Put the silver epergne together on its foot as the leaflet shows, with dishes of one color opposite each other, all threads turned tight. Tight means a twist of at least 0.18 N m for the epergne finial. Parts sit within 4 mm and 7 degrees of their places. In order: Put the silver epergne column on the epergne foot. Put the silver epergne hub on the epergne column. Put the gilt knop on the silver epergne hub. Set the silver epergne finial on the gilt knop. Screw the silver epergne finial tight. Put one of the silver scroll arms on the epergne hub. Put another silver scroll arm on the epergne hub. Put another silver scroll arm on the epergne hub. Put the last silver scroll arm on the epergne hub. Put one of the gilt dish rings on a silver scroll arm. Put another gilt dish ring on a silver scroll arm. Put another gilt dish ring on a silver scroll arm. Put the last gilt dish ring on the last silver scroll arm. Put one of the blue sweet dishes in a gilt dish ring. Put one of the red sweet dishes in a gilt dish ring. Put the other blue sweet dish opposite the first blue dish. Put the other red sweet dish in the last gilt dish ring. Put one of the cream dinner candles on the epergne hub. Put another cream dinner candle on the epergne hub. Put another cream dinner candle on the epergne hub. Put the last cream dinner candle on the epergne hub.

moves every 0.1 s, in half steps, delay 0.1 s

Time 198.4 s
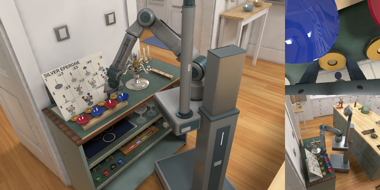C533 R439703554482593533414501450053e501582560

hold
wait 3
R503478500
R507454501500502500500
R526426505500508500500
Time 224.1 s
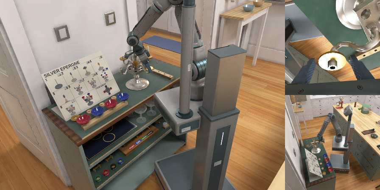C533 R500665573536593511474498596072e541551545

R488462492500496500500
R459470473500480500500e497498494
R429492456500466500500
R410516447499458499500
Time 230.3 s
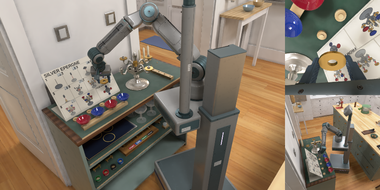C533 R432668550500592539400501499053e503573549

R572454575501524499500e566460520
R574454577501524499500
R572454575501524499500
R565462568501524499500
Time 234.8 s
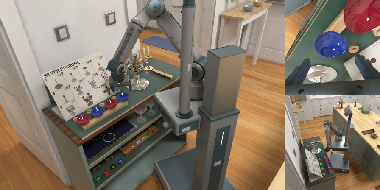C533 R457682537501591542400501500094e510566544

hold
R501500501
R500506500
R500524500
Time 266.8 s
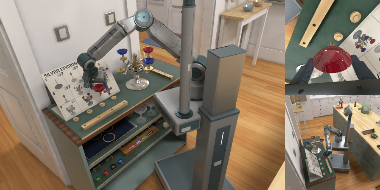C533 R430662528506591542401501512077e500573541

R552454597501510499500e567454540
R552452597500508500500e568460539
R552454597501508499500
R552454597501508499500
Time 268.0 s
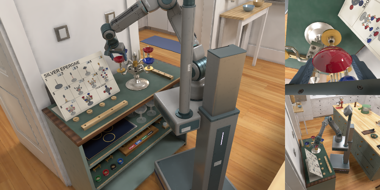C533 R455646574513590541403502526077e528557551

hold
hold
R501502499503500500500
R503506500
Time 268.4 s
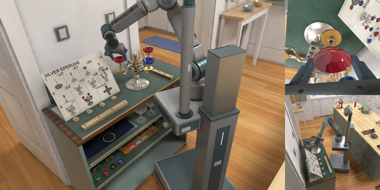C533 R455646574513590541403502526077e528558551

R500510500503500500500
R501512501
R500512500
R503512500e495506512
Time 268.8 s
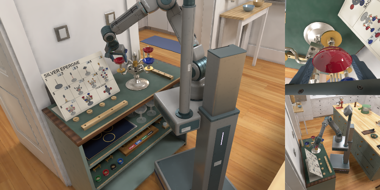C533 R455648574513589543403502526077e527558551

R500512500
R501512501
R500510500
R501508499
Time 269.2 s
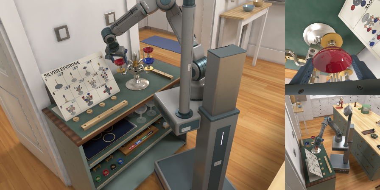C533 R455650574513589543403502526077e526559553

hold
hold
hold
R500500500500500500517
hold
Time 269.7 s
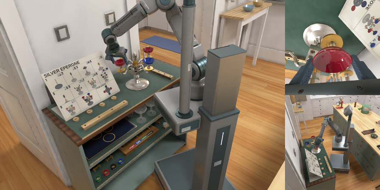C533 R455651574513589543403502526077e526559553

hold
hold
R500490500
R501470501
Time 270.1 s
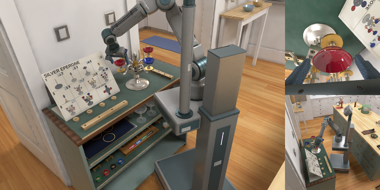C533 R455651574513589543403502526094e526559553

R502450513
R507436539497494500500
R512442569494488500460
R516462594494480500460
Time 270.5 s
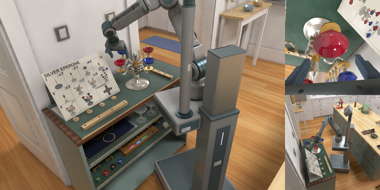C533 R456641579512590542403502523094e529557551

R518484607493474502460
R520496614492472500471e537508545
R521500615492474500500e533516553
R518502615492476500500e527520556
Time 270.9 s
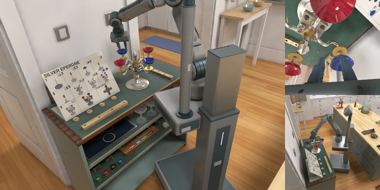C533 R460637600505592538400503506032e538556557

R518506613493478502500e525524556
R520512611493476502500
R520522611494476500500
R518534607493476499500
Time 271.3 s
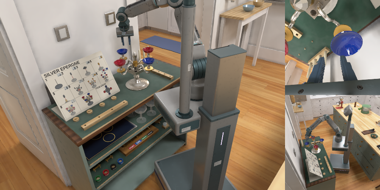C533 R464639623498594533401502489032e543561569

R516546603493476499500
R518558598493474499500
R517566593493476499500e510570572
R516570589493476499500
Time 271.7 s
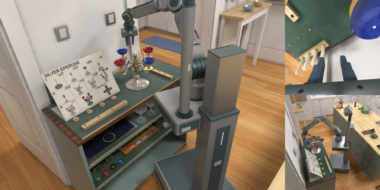C533 R468649644494596527404502471032e545571582

R516572586494476497500
R516574586494476497500
R516568577494480497500
R512554563496484499500
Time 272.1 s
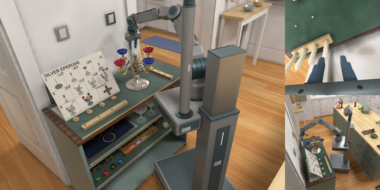C533 R471664661491598520410501456032e545587596

R509534541497488500500
R504516520
R500504506
hold
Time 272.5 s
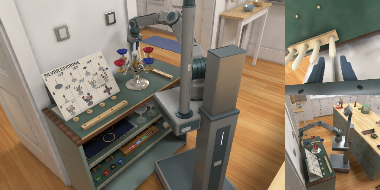C533 R473671669490598517414500450032e543598601

hold
hold
R500516500
R500532500
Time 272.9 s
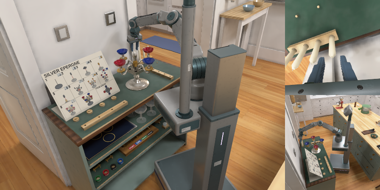C533 R473671668490598518413500450032e543598601

R500548500
R500550500e502524513
R500548500
R500540500
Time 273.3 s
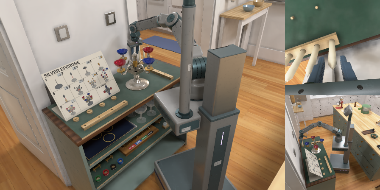C533 R472680668490598517414500450032e543601603

R500524500
hold
hold
R500498500500500500468
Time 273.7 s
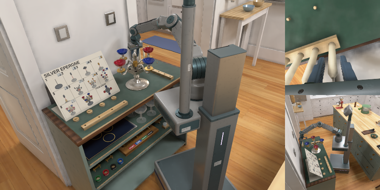C533 R473684669490598518413500450032e543604604

hold
R500500500
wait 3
R500478500
R501452499500502500500
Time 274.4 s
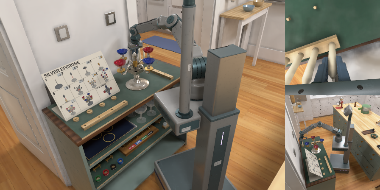C533 R473684669490598517413500450016e543604604

R505418488500512500500
R512402476500524500500
R516394460500542500500e514424461
R522398447500556500500
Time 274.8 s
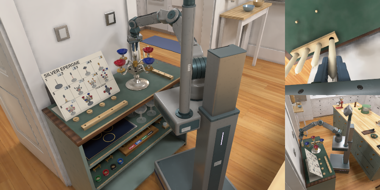C533 R474668665492598519408500460016e544595600

R526402440499564499500
R526404437499566499500
R521410427500570500500
R520420417500572500500
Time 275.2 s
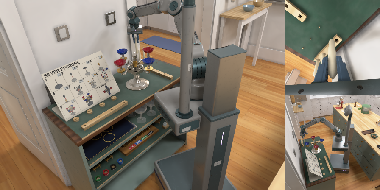C533 R479645651503598521401500511016e546574585

R513436403499572499500e498440435
R506456394499568499500e498448438
R496478387500566500500e494456439
R489492383499566501500
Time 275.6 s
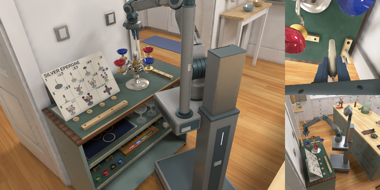C533 R481636633511598518414501551016e546565575

R480498383499566501500
R469500386499566499500
R456504388499566499500
R451512397500564500500
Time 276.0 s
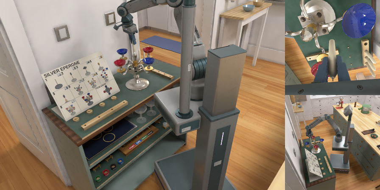C533 R476635610518598511446500584016e542559564

R460538422500548500500
R474562449500530500500
R488572478499514501500e484516518
R496558493e491514519
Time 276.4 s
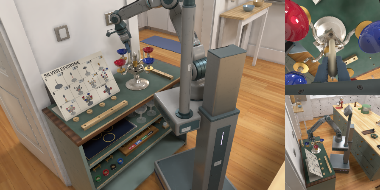C533 R468644595521598506474500596016e534559561

R500534500
hold
R500500500
hold
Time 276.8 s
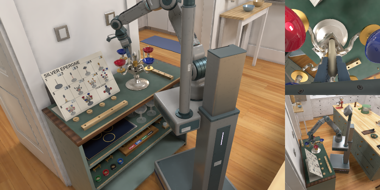C533 R468650595520598505474500597016e533561563

hold
R500504500
R500508500
R500512500
R500512500
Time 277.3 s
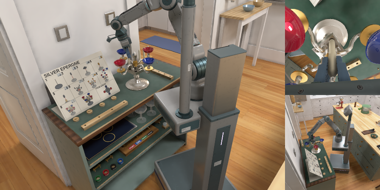C533 R468651595520598505474500597016e533561563

R500512500
R500512500
R500514500
R500514500
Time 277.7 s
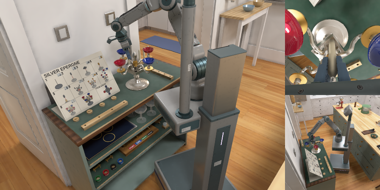C533 R468654595521598505474500597016e532562564

R500514500500500500500
R500512500
R500514500
R500514500
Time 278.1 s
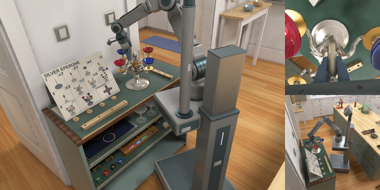C533 R468656595521598505474500597016e531563565

hold
hold
R500500500
hold
hold
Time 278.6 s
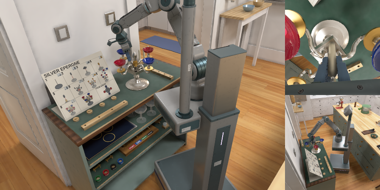C533 R468657595521598505474500597016e531563565

hold
R500500500500500500516
hold
hold
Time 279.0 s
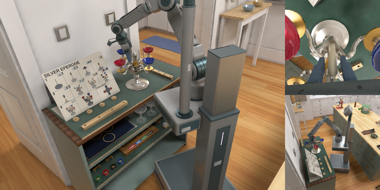C533 R468657595521598505474500597032e531563565

hold
R500496500
R500480500
R500458503
R502430507500496500500
R505414518500490500500
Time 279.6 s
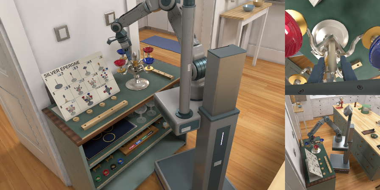C533 R468653595521598505474500597032e532562564

R507426548500476500500
R514452579500460500500
R518480604499444499500e518518542
R518492610500434500500e520522549
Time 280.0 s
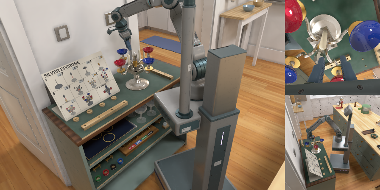C533 R469639604519598509459500591032e535560563

R518498613500432500500e520526549
R517502611501436499500e519528547
R517510611501438499500
R517518608500438500500
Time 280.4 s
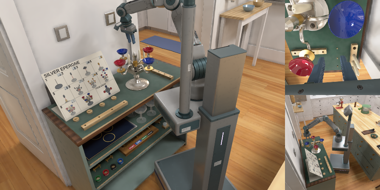C533 R473638626514598515423501564032e539565573

R518530604500438500500
R515540601501436501500
R513554594501436501500
R513564589500438500500
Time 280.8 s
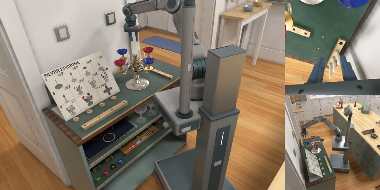C533 R477644648506598520403501525032e542574584

R511572582500440500500e519568559
R510574577500440500500e518574557
R511576576501442501500e516576553
R511570570501446501500
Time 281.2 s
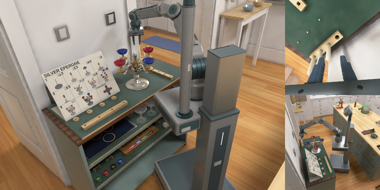C533 R479658665497598519402501482032e546587596

R509558558500456500500
R506540541500468500500
R504520520
R502506504503494500500
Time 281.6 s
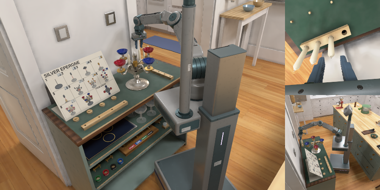C533 R481670677491598517412500452032e546601603

hold
R500498500
R500502500
R500516500
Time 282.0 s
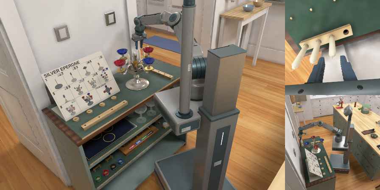C533 R481671677490598518414501450032e547601604

R500532500
R500546500
R499552499
R500548497
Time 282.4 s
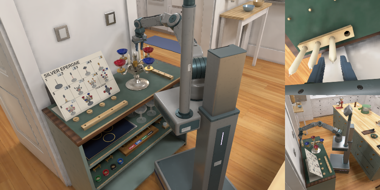C533 R481676678490598518414501450032e546603604

R500538500
R500522500
hold
hold
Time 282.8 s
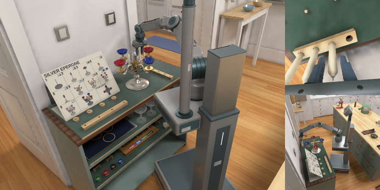C533 R481684677490598518414501450032e546606606

R501500499500500500468
hold
R500500500
hold
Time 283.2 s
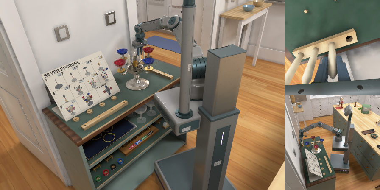C533 R481684677490598518414501450016e546606606

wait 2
R500478500
R500454497500502500500e505484494
R499430477500510500500
R500422453500518500500
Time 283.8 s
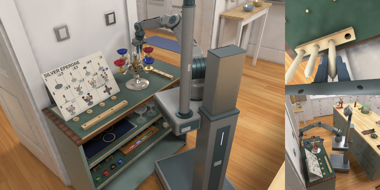C533 R481679677491598518413501451016e547605605

R497428427500530500500
R495446405499540501500
R496460395500544500500e508414447
R496462393499544499500
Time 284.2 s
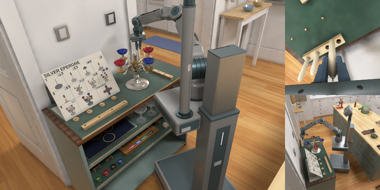C533 R481666661495598520404500472016e549588597

R496462393499544499500
R496462393497546500500
R496460393499546501500
R496460393500546500500e493442434
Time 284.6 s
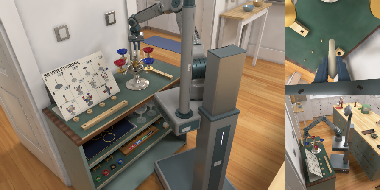C533 R480658640501598521400501503016e549573585

R496460393500544500500
R495462394499544499500
R496462395497544500500
R495470403500540500500
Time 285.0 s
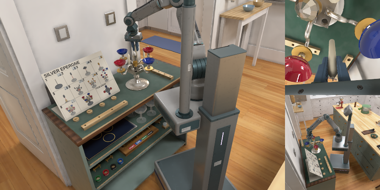C533 R478649615509598519407501538016e546559567

R498496432500528500500
R499520463500514500500
R500524492497506500500
hold
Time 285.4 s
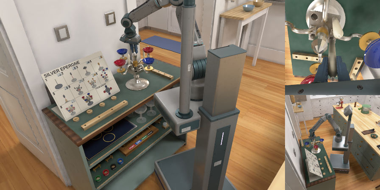C533 R478650606511598518413500550016e545557562

R500500500
hold
R500500500
R500504500
R500508500
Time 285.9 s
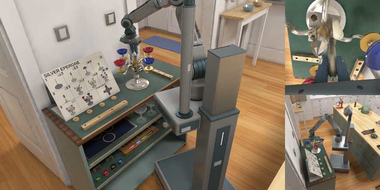C533 R478651606511598518414501550016e545557563

R500512500
R500512500e500506508
R500512500e500506508
R501512501e499504507
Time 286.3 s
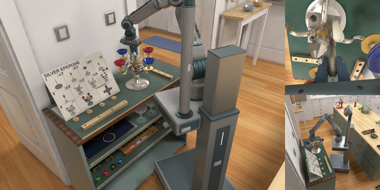C533 R478653606511598518414501550016e544558564

R500512500e497502506
R500514500e497504506
R500514500e497504506
R500514500e497504506
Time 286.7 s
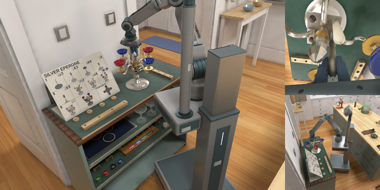C533 R478655606511598518414501550016e544558565

R500514500e497504506
R500514500
R500510500
R500506500
